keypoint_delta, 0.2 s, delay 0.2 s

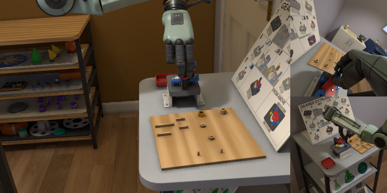R 89 358 867, 1 100 -1, -8 -1 -100, 21, tips 20 35 149, 31 74 150, 8 77 150, -13 49 80. Camera 483, -3 45 89, 100 7 0

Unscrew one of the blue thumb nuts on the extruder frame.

R500500499495499497499500509t500503499i499495500m500496500r500500499
